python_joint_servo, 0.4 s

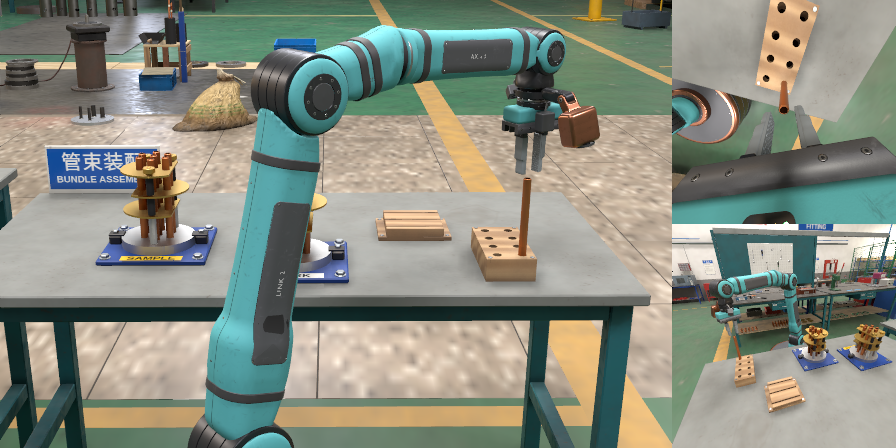R joints 72 8 85 0 87 98, 276 -644 233, 0 0 -100, 18 -98 0, 30. Base. Camera -1176 277 680, 89 -32 -32, -34 -94 0
arm.servo_j([1.250, 0.137, 1.487, 0.004, 1.517, 1.710])
arm.gripper.move(0.030)
base.move(0.000, 0.000, 0.000)

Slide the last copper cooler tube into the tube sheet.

arm.servo_j([1.249, 0.136, 1.542, 0.004, 1.462, 1.711])
